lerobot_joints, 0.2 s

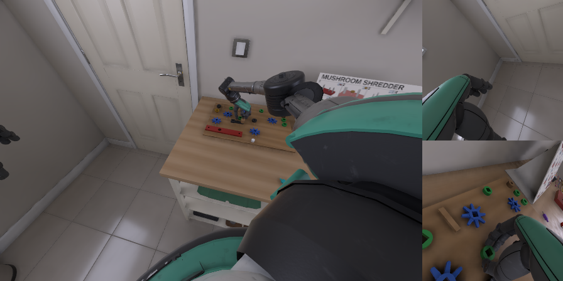R joints 80 47 -106 40 -108 85 -58, 489 -583 25, 1 1 -100, -54 -84 -1, 19, tips 15 29 124, 24 64 125, 6 63 125, -10 40 61, -21 39 55. L joints 53 41 -30 118 44 -104 42, 486 189 279, 0 0 -100, -100 0 0, 96, tips 15 12 123, 21 -106 124, 4 -106 125, -13 -107 122, -28 -104 102. Torso joints 352. Base. Head -37 46. Camera 79 -49 529, 53 -42 -74, -60 -80 2
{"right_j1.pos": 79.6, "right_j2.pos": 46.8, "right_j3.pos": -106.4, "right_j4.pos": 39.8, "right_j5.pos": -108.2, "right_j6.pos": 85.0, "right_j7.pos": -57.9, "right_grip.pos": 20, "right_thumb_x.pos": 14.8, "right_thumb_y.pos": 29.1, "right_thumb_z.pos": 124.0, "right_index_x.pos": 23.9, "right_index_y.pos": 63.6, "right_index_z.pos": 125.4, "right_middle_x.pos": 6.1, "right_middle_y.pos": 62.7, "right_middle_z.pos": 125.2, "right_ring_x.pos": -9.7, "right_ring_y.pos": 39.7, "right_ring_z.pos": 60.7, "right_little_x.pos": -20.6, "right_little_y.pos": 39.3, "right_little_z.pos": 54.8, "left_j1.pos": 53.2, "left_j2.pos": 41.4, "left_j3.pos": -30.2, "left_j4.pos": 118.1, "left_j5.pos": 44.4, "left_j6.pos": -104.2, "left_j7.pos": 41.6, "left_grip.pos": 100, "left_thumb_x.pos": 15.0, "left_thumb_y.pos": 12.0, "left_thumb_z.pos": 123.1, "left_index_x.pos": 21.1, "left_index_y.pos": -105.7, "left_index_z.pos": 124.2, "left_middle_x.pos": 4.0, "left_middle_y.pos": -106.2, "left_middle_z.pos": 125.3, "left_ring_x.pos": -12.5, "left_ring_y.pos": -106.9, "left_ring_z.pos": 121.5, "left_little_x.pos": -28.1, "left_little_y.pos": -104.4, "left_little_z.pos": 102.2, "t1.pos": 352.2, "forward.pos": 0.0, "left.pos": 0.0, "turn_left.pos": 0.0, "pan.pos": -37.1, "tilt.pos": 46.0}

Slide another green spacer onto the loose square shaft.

{"right_j1.pos": 81.1, "right_j2.pos": 48.1, "right_j3.pos": -106.5, "right_j4.pos": 42.0, "right_j5.pos": -108.7, "right_j6.pos": 86.3, "right_j7.pos": -57.6, "right_grip.pos": 5, "right_thumb_x.pos": 15.7, "right_thumb_y.pos": 37.4, "right_thumb_z.pos": 121.8, "right_index_x.pos": 22.8, "right_index_y.pos": 57.7, "right_index_z.pos": 123.8, "right_middle_x.pos": 6.0, "right_middle_y.pos": 59.6, "right_middle_z.pos": 123.8, "right_ring_x.pos": -9.7, "right_ring_y.pos": 40.2, "right_ring_z.pos": 58.0, "right_little_x.pos": -20.7, "right_little_y.pos": 39.3, "right_little_z.pos": 53.1, "left_j1.pos": 53.2, "left_j2.pos": 41.5, "left_j3.pos": -30.1, "left_j4.pos": 118.1, "left_j5.pos": 44.5, "left_j6.pos": -104.3, "left_j7.pos": 41.6, "left_grip.pos": 100, "left_thumb_x.pos": 15.0, "left_thumb_y.pos": 12.0, "left_thumb_z.pos": 123.1, "left_index_x.pos": 21.1, "left_index_y.pos": -105.6, "left_index_z.pos": 124.2, "left_middle_x.pos": 4.0, "left_middle_y.pos": -106.2, "left_middle_z.pos": 125.3, "left_ring_x.pos": -12.6, "left_ring_y.pos": -106.9, "left_ring_z.pos": 121.5, "left_little_x.pos": -28.1, "left_little_y.pos": -104.4, "left_little_z.pos": 102.2, "t1.pos": 352.2, "forward.pos": 0.0, "left.pos": 0.0, "turn_left.pos": 0.0, "pan.pos": -37.2, "tilt.pos": 45.8}
